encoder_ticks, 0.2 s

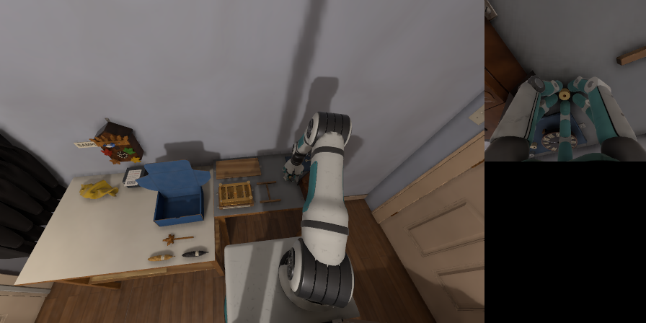R joints 19 64 86 0 30 -31, 602 -186 896, 0 0 -100, 98 21 0, 26, tips 0 -21 146, 20 -6 146, 13 17 146, -12 17 147, -21 -7 146. Torso joints 889. Base. Camera 19 177 1829, 62 -7 -78, -11 -99 0
2264,2772,3029,2046,2390,1698,26,0,-21,146,20,-6,146,13,17,146,-12,17,147,-21,-7,146,889,0,0,2048

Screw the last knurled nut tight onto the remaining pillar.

2264,2772,3029,2046,2389,1698,20,0,-17,146,17,-5,146,11,15,146,-10,14,147,-17,-5,146,889,0,0,2048
